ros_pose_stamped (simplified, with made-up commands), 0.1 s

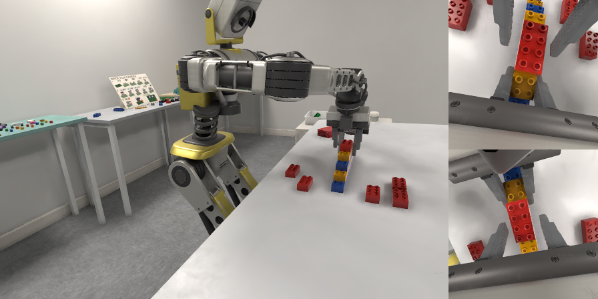R 436 5 96, 1 26 -97, 100 -6 0, 54. L 437 49 58, -4 -61 -79, -100 6 0, 31. Base. Camera 476 -887 373, -45 84 -31, 89 45 -7
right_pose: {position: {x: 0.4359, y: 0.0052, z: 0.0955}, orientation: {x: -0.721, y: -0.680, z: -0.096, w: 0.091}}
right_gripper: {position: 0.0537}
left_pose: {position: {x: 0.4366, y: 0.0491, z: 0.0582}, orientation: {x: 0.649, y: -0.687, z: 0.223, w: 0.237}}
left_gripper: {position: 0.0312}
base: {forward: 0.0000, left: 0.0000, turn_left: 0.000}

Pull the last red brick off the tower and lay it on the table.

right_pose: {position: {x: 0.4355, y: 0.0050, z: 0.0950}, orientation: {x: -0.721, y: -0.680, z: -0.095, w: 0.091}}
left_pose: {position: {x: 0.4367, y: 0.0491, z: 0.0582}, orientation: {x: 0.649, y: -0.688, z: 0.223, w: 0.237}}
left_gripper: {position: 0.0000}
